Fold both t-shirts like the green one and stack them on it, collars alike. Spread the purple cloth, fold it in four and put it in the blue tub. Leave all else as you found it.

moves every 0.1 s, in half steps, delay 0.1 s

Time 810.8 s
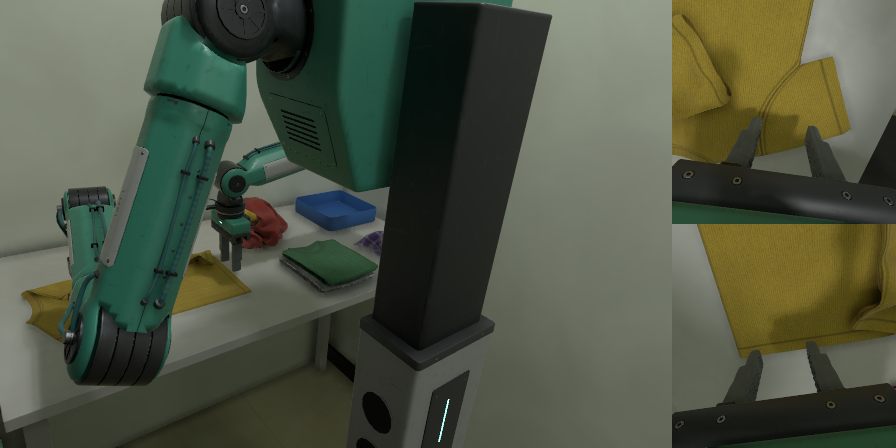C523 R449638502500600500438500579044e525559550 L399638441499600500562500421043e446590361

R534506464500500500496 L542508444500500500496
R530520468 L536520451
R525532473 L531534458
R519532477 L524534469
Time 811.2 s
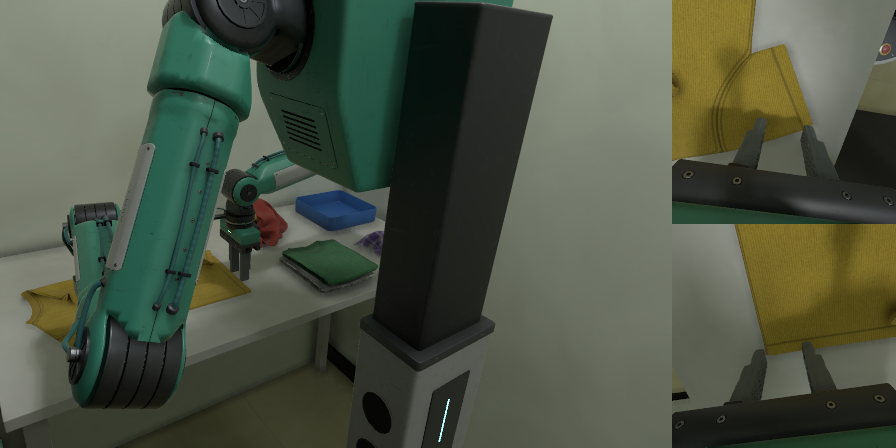C523 R455643495500600500438500579040e528563548 L407643430499600500562500421039e454586350

R514524484 L519526477
R509512491 L511514489e516500496
L505504495
hold
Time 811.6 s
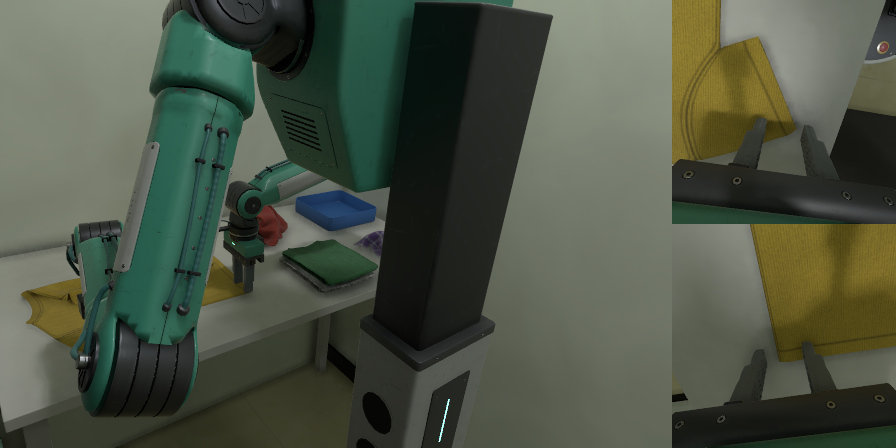C523 R457646493500600500438500578040e528565546 L409647427499600500562500421039e457585348

L502498500
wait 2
R502500500 L502500500
R502502500 L502502500
R502504500 L502502500
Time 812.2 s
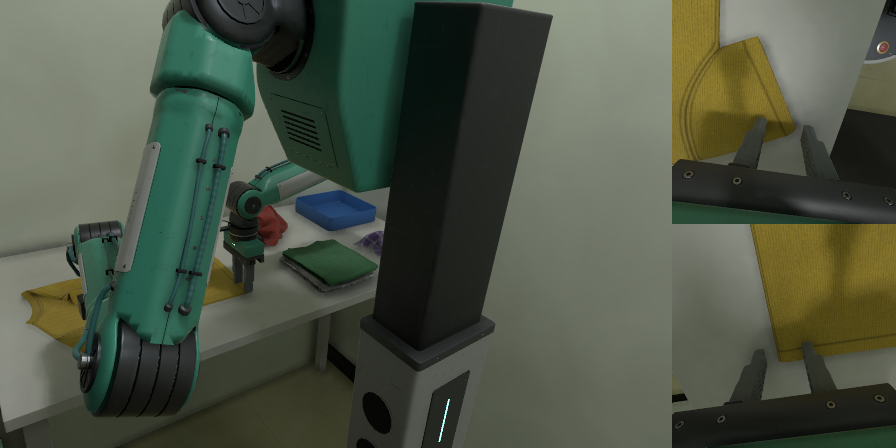C523 R457646493500600500438500579040e528565546 L409647427500600500562500421039e457585348

R502504500 L504502500
R502504500 L504504500
R502504500 L502504500
R504504500 L502504500
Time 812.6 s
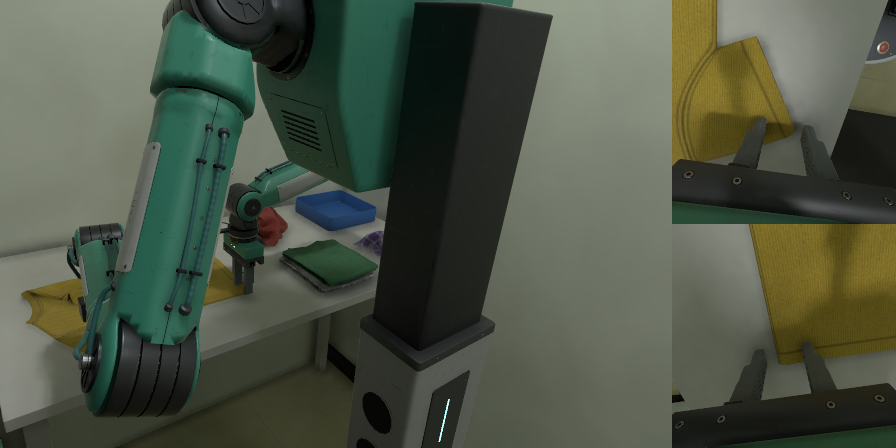C523 R457647493500600500438500579040e528566546 L409648427500600500562500421039e457585348

R504504500 L502502500
R502504500 L502502500
R502504500 L502502500
R502506500 L502504500
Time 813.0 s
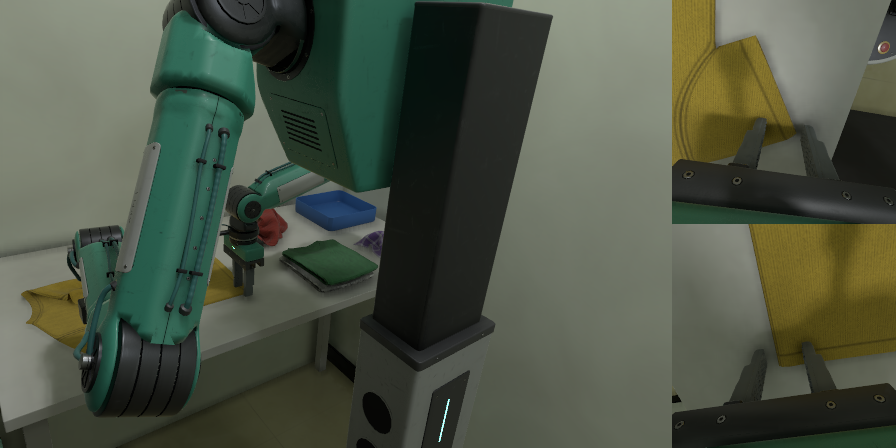C523 R457649493500600500438500579040e528566545 L409649427500600500562500421039e457586348

R502506500 L502504500
R502504500 L502504500
R502504500 L502502500
R502504500500500500494 L502502502500500500494
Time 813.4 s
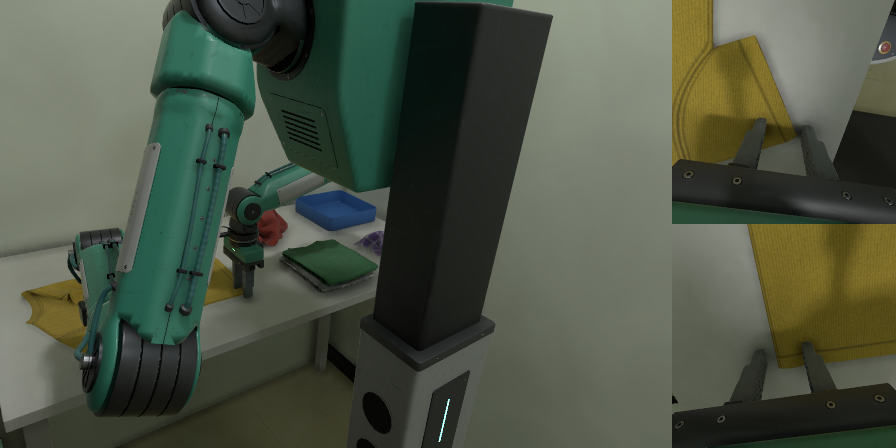C523 R457650493500600500438500579039e528567545 L409650427500600500562500421039e458586348

R500504502 L500502502
R500504504500500500495 L498500502500500500495
R500504504 L499502504
R500504504498500500494 L499502504500500500495
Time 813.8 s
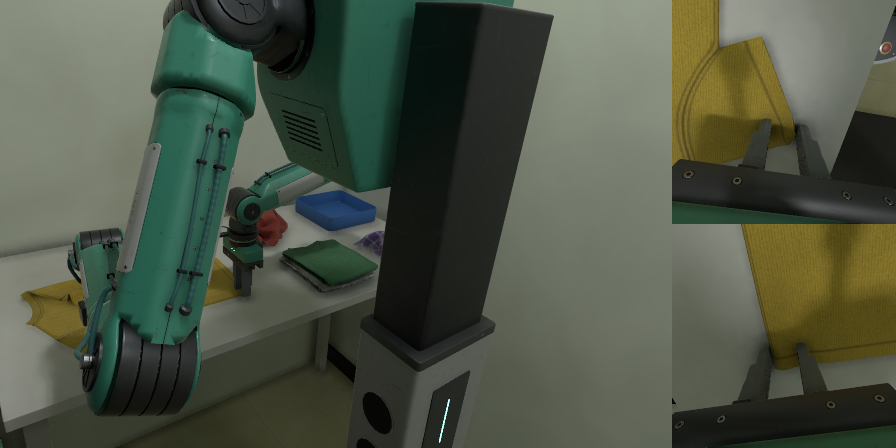C523 R456650493500600501438499579028e528567545 L408650428499600500562500421028e457586349

R499504506 L499502504
R499504504500500500496 L499502504498500500495
R499504504 L499502504
R500504504500500500495 L498502502500500500495
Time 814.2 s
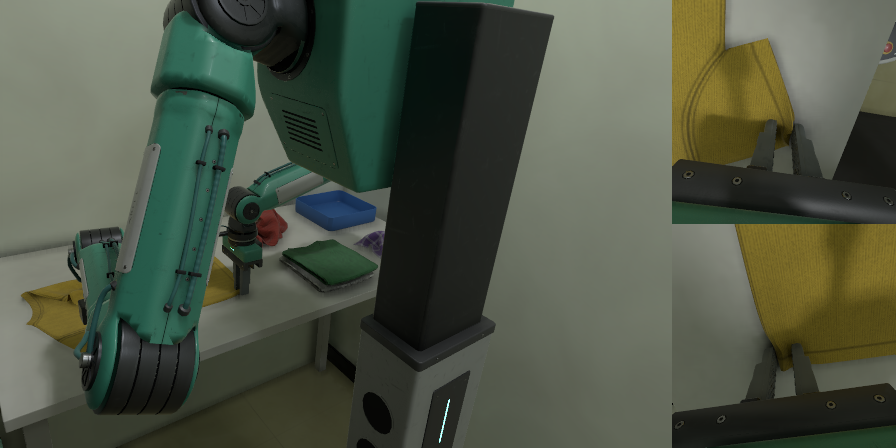C523 R456650494499600500438499579018e528566545 L408650429499600499562500421017e456587350

R499504506 L498504502
R499504506500500500494 L497504504500500500494
R495504511500500500494 L495502507500500500494
R495504511 L495502507
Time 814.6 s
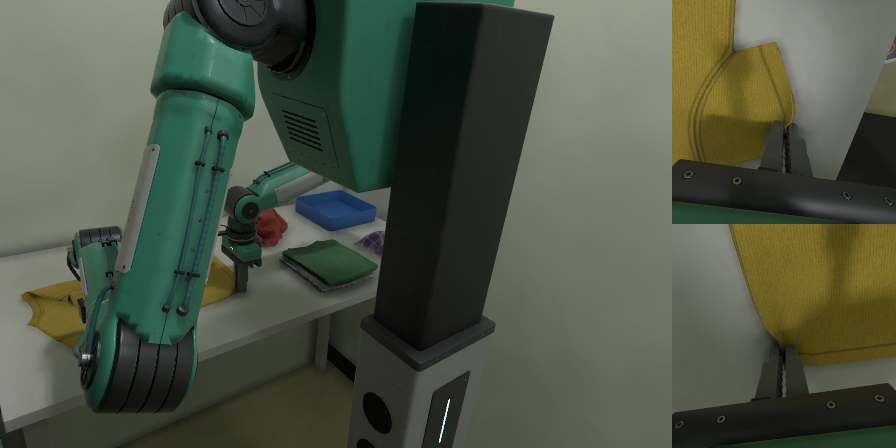C523 R455650495499600500438499578005e528566545 L407650430499600500562501421004e455587351

hold
L500504502
hold
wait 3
R502500502 L500494502
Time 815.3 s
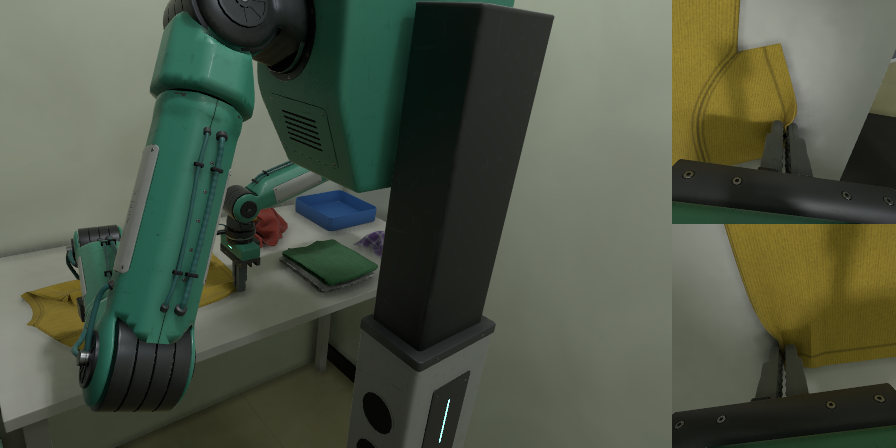C523 R454650496499600500438499578005e528566545 L406650431499600500562501421004e455587352

R502496504 L499482504500498498500
R500490504500500498500 L495470507
R500486504 L493460511
R500484504500500500495 L492456515
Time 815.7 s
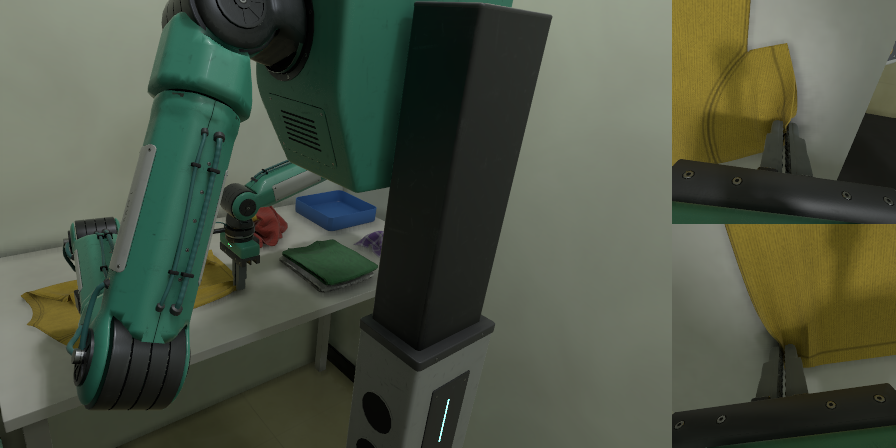C523 R454648497500600500438500578004e528566546 L405646432500600500562500422004e454587352

R500484504 L488454518
R497484506498502498500 L484454520e477508525
R495484507 L483456524
R495484509498500498500 L481460529
